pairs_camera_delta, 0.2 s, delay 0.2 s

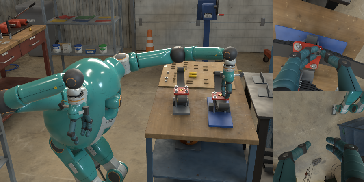R -209 171 1225, 3 91 41, 42 -39 82, 40, tips 0 -29 145, 12 28 146, -12 28 146. L 486 22 1758, 4 91 42, 2 42 -91, 5, tips 0 13 145, 12 -8 146, -12 -12 145. Base. Camera 886, -4 -91 -41

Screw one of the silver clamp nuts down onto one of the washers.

R: position x=+0 y=+0 z=+0 grip=+1 thumb thumb_x=+0 thumb_y=+0 thumb_z=+0 index index_x=+0 index_y=+0 index_z=+0 middle middle_x=+0 middle_y=+0 middle_z=+0 | L: position x=-3 y=+0 z=+0 rotation rx=+1.7 ry=+44.0 rz=+20.0 grip=-5 thumb thumb_x=+0 thumb_y=-16 thumb_z=-8 index index_x=+0 index_y=+13 index_z=-5 middle middle_x=+0 middle_y=+12 middle_z=-5 | base forward=+0 left=+0 turn_left=+0.0
